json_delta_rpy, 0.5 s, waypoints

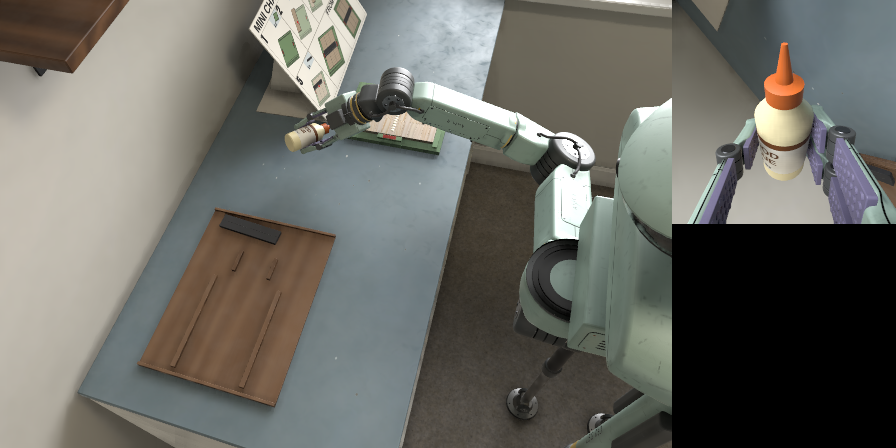R 768 -324 107, 79 12 -61, -55 57 -61, 41. Base. Camera 383 414 1031, 23 -49 -84, -95 -30 -8

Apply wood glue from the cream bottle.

{"arm": {"position": {"x": 54.6, "y": 93.5, "z": -3.1}, "rotation": {"roll": -31.7, "pitch": 10.5, "yaw": 7.2}, "grip": 0.31}, "base": {"forward": -0.2, "left": 0.1, "turn_left": 0.0}}
